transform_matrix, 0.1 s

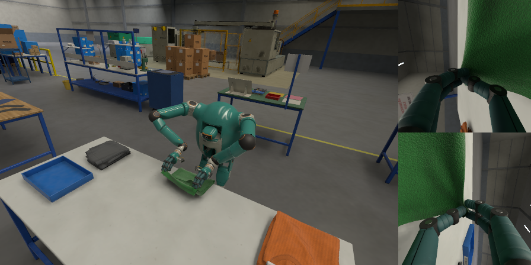R 522 -129 107, 96 5 -29, 29 2 96, 0, tips 0 -6 141, 12 7 145, -12 8 146. L 543 125 106, 96 -5 -28, -28 2 -96, 0, tips 0 2 141, 12 0 142, -12 -10 147. Base. Camera 1298 557 909, -78 -44 -45, -51 86 5
right matrix: -0.053 0.290 0.956 0.522 0.999 0.022 0.049 -0.129 -0.006 0.957 -0.291 0.107; gripper: 0.000; thumb: 0.000 -0.006 0.141; index: 0.012 0.007 0.145; middle: -0.012 0.008 0.146
left matrix: -0.057 -0.281 0.958 0.543 -0.998 0.019 -0.054 0.125 -0.003 -0.960 -0.282 0.106; gripper: 0.000; thumb: 0.000 0.002 0.141; index: 0.012 0.000 0.142; middle: -0.012 -0.010 0.147
base: 0.000 0.000 0.000

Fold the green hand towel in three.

right matrix: -0.053 0.290 0.956 0.522 0.999 0.022 0.049 -0.129 -0.007 0.957 -0.291 0.106; thumb: 0.000 0.015 0.129; index: 0.012 -0.012 0.135; middle: -0.012 -0.013 0.134
left thumb: 0.000 -0.017 0.129; index: 0.012 0.012 0.135; middle: -0.012 0.015 0.134
base: -0.003 0.000 0.000
